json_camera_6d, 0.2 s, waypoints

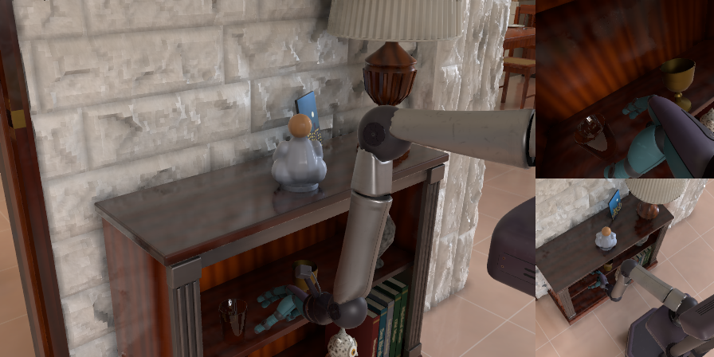R -12 304 1215, -82 50 28, 9 -37 93, 87, tips 15 -4 124, 24 98 125, 6 98 125, -10 41 66, -21 39 60. Camera 800, 0 -93 -37
{"arm": {"position": [-0.012, 0.304, 1.215], "rotation": [-0.566, -0.784, -0.256, 0.088, -0.366, 0.926], "gripper": 0.087, "thumb": [0.015, -0.004, 0.124], "index": [0.024, 0.098, 0.125], "middle": [0.006, 0.098, 0.125], "ring": [-0.010, 0.041, 0.066], "little": [-0.021, 0.039, 0.060]}}

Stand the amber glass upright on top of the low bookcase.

{"arm": {"position": [-0.051, 0.310, 1.222], "rotation": [-0.567, -0.783, -0.256, 0.088, -0.367, 0.926], "gripper": 0.076, "thumb": [0.015, 0.002, 0.124], "index": [0.024, 0.093, 0.125], "middle": [0.006, 0.093, 0.125], "ring": [-0.010, 0.041, 0.066], "little": [-0.020, 0.039, 0.060]}}
